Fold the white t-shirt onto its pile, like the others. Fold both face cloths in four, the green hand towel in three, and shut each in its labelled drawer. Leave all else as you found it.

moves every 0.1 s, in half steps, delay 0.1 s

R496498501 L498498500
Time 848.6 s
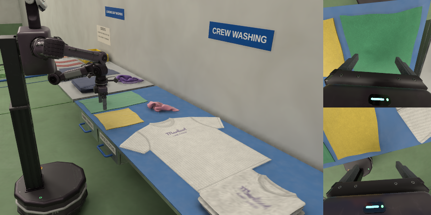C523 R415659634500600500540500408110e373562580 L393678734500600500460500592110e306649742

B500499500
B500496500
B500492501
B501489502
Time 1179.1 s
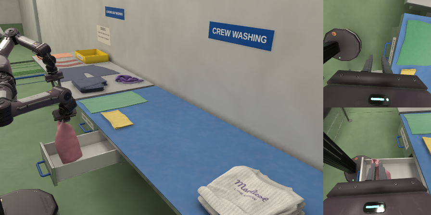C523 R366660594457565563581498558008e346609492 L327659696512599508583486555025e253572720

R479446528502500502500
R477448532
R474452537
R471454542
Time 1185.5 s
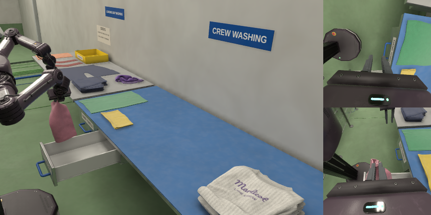C523 R356641610457564563581498558008e353608496 L327659696512599508583486555025e253572720

hold
hold
hold
R486500513
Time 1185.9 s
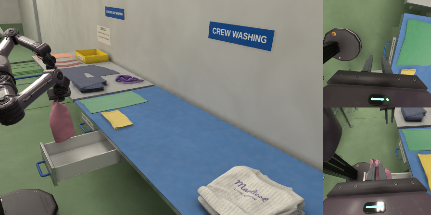C523 R356641610457564563581498558008e353608496 L327659696512599508583486554025e253572720

R477500529
R469500542
R464502549
R462504547
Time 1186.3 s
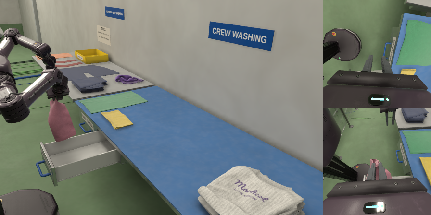C523 R351642617457564563581498558008e357607499 L327659696512599508583486554025e253572720

R465504543502500500500
R470506538
R473510533
R477518529500500498500
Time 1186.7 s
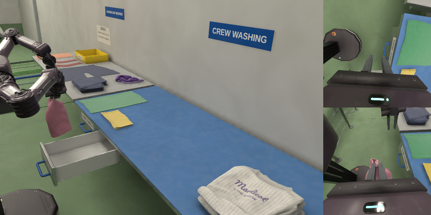C523 R344643627456564563581497559008e366604505 L327659696512599508583486554025e253572720

R478528526
R480542526e526494532
R483552521
R490556512
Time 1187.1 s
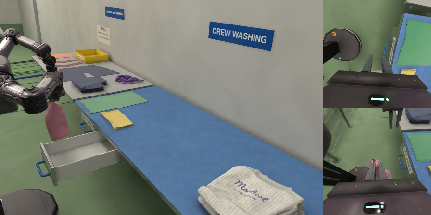C523 R340651633457565563581497559008e372603512 L327659696512599508583486555025e253572720

R493558505
R498556498
R501556494
R505558491
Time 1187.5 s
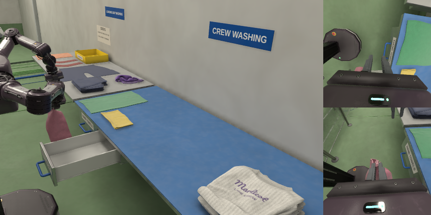C523 R339664634457565563581497559008e375606516 L327659696512599508583486554025e253572720

R506558489
R508554486
R509550484500500500500
R511540482
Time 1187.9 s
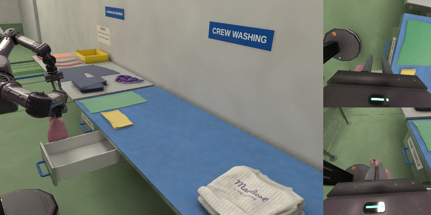C523 R341679631456564563581497559008e374610515 L327659696512599508583486555025e253572720

R513534479
R515528471
R522524464
R527522455
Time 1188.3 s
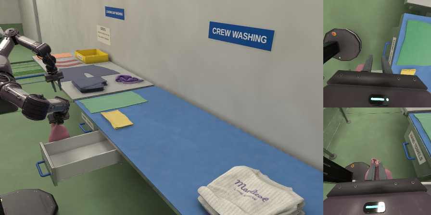C523 R344685626456564563581497559008e372611513 L327659696512599508583486555025e253572720

R530520452
R532520450
R530518450
R530516452
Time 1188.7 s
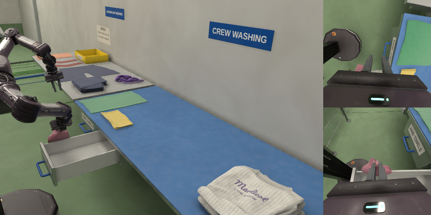C523 R351690615456564563581497559008e366610506 L327659696512599508583486555025e253572720

R528516454
R527514457
R529514456
R529514456
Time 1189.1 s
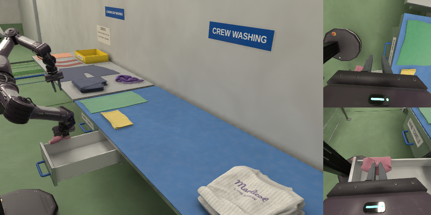C523 R358693605456564563581497559008e361609501 L327659696512599508583486555025e253572720

R529512456
R528512454
R527510457
R520506466
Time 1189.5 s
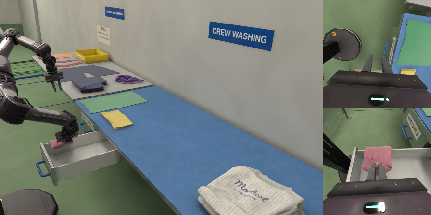C523 R366697594456564563581497559008e357608498 L327659696512599508583486555025e253572720

R514504477
R506502489
hold
hold
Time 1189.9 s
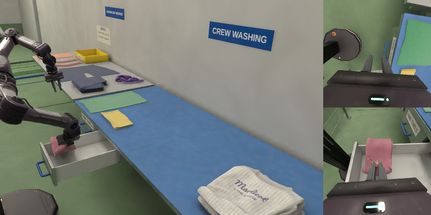C523 R368697590456564563581497559008e356608498 L327659696512599508583486554025e253572720

hold
hold
hold
hold
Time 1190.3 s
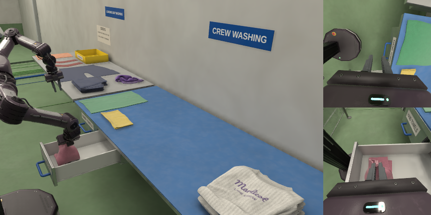C523 R368697590456564563581497559008e356608498 L327659696512599508583486554025e253572720

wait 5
R505498491
R511498482
R516500475
R521502468
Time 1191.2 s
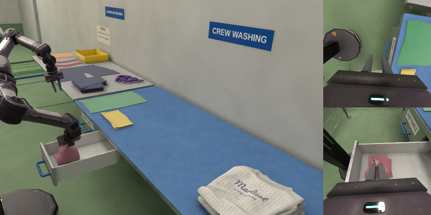C523 R370697588456564563581497559008e356608498 L327659696512599508583486554025e253572720

R522504466
R522504466
R525504467
R523506470
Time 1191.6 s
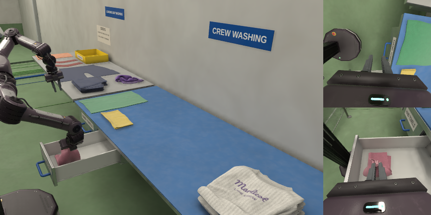C523 R376699579456564563581497559008e355608497 L327659696512599508583486554025e253572720

R523508470
R523508470
R518506476
R511504484
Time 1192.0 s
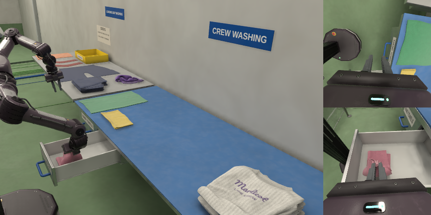C523 R381700573456564563581497559008e356608498 L327659696512599508583486554025e253572720

hold
hold
hold
R498498498
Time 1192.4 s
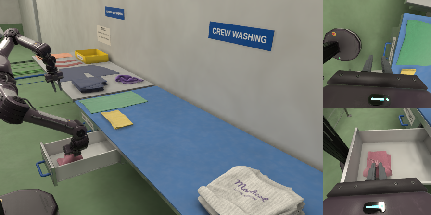C523 R382701572456564563581497559008e357608499 L327659696512599508583486554025e253572720

hold
R496500503
R494500511
R492500522498502498500
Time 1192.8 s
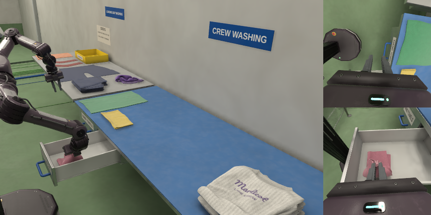C523 R382701572456564563581497559008e357608499 L327659696512599508583486554025e253572720

R489502530496502499500
R486504533494502499500
R486506535496502499500
R486508535493502497500
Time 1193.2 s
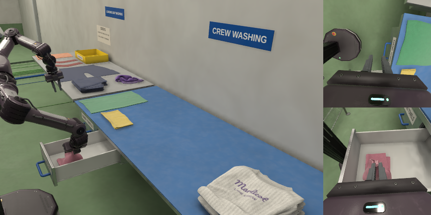C523 R380702579457567561581499558008e358608499 L327659696512599508583486555025e253572720

R486512533489502494500
R486512533488502492500
R485514531486502490500
R485516529486502490500
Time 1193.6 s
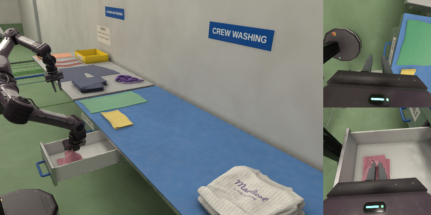C523 R377705586461573556582500557008e360609501 L327659696512599508583486554025e253572720

R485518529486502490500
R484520527484502491500
R484520525482500489500
R486522523481500485500
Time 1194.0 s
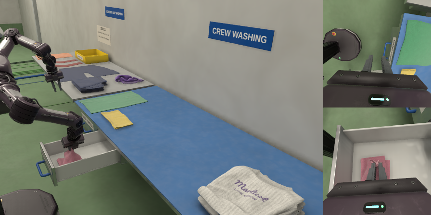C523 R374710593467582547582500557008e364611504 L327659696512599508583486554025e253572720

R486524523479500485500
R485524521481500487500
R490518514486502488500
R493512507490502492500
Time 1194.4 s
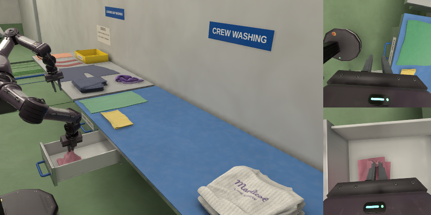C523 R372715598476591534582500557008e370614511 L327659696512599508583486554025e253572720

R494504503495500497500
hold
hold
R500496500500500498540
R502494500500500498540
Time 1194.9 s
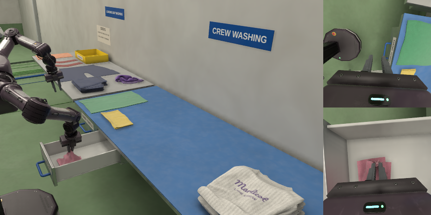C523 R371716598479593531582500557008e372615513 L327659696512599508583486554025e253572720

R502492498500500500540
R500492498498500500540
R500492498500500500540
R500494498
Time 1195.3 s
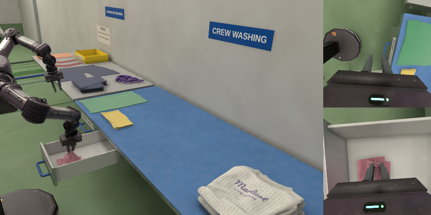C523 R372715598479593531582500557025e372614513 L327659696512599508583486555025e253572720

R500492498500500500500
R500488498
R500480498495500497500
R500468498493500495500
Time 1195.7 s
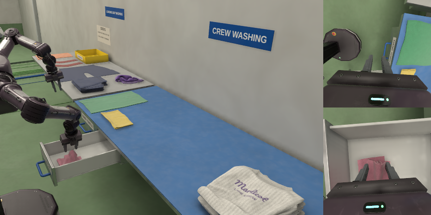C523 R372713597479593531582500557050e371614512 L327659696512599508583486555025e253572720

R500450502488500492500
R501438506483500487500e518486519
R502428514479500485500e531484537
R503424520477500486500e543478557
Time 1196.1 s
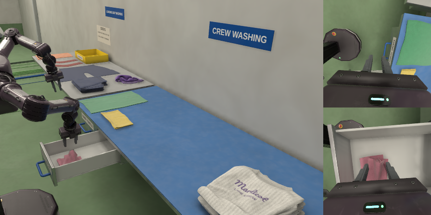C523 R373701598486597521582499557050e374611515 L327659696512599508583486554025e253572720

R503432526477500486500e550476576
R503442530477500486500e546466587
R503460526481500487500e538464579
R501476516488500490500e521472561
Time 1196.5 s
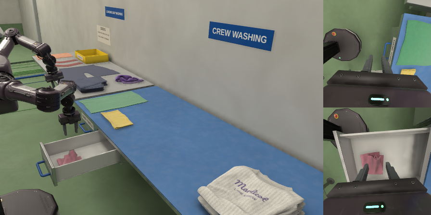C523 R374687604497600504582500557050e384604532 L327659696512599508583486555025e253572720

R499488506493500495500
hold
hold
hold
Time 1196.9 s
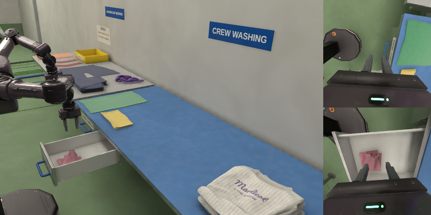C523 R374685606501600500583500556050e385602535 L327659696512599508583486555025e253572720

hold
hold
R498500500
hold
R498500498
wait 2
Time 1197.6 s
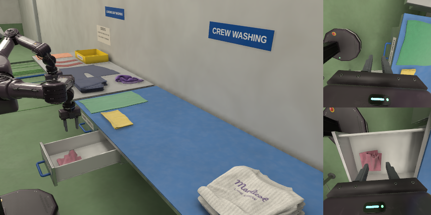C523 R374685606500600500583500556050e385602535 L327659696512599508583486555025e253572720

R497516494500498500478e500496502
R496534491
R496548487
R495560483
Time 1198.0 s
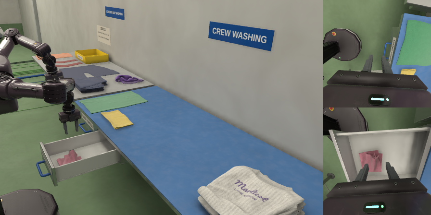C523 R374692604500600499582500557050e385603535 L327659696512599508583486555025e253572720

R495564481
R495564481
R495564483
R495562483502500502500
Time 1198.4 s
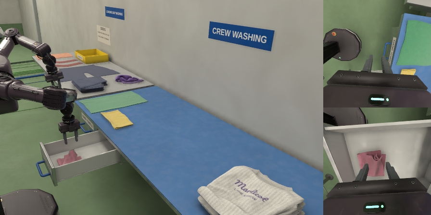C523 R373705600500600499582500557050e385608534 L327659696512599508583486554025e253572720

R496548487
R496532489
R497514494
hold
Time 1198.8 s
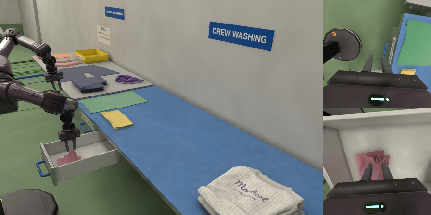C523 R372715598499600500582500557028e384613532 L327659696512599508583486555025e253572720

hold
hold
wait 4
R500504498500500500509e502496512
R500512498
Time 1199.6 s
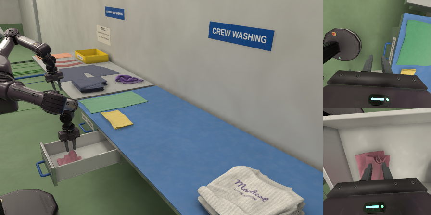C523 R372715598499600500582500557028e384613532 L327659696512599508583486555025e253572720

R498520500500500498500
R498524498
R498526500
R498526500
